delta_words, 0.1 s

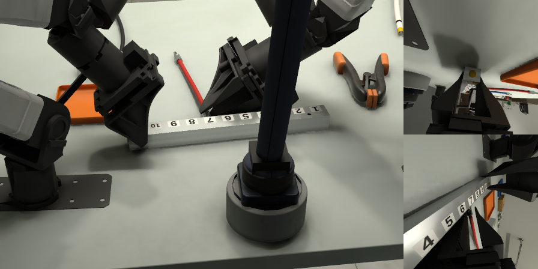R 7 557 850, -86 49 -15, -48 -87 -10, 18. L -97 561 800, 61 78 11, -17 0 99, 30. Camera 578, 0 58 82, 100 1 0

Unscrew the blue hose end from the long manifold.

R right 1 down 1 near 1 L right 0 close 10
